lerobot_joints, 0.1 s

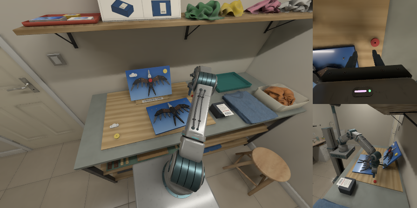R joints 35 59 2 57 -2 65 -36, 623 -371 902, -1 1 -100, 6 -100 -1, 45. Torso joints 532. Base. Head -14 47. Camera 1 130 1543, 66 -17 -73, -25 -97 0
{"j1.pos": 34.6, "j2.pos": 59.2, "j3.pos": 2.4, "j4.pos": 56.8, "j5.pos": -2.0, "j6.pos": 64.6, "j7.pos": -35.9, "grip.pos": 41, "t1.pos": 532.2, "forward.pos": 0.0, "left.pos": 0.0, "turn_left.pos": 0.0, "pan.pos": -14.5, "tilt.pos": 47.1}

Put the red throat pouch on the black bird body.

{"j1.pos": 35.6, "j2.pos": 68.6, "j3.pos": 2.3, "j4.pos": 41.3, "j5.pos": -2.0, "j6.pos": 70.6, "j7.pos": -37.5, "grip.pos": 41, "t1.pos": 532.3, "forward.pos": 0.0, "left.pos": 0.0, "turn_left.pos": 0.0, "pan.pos": -14.4, "tilt.pos": 47.1}
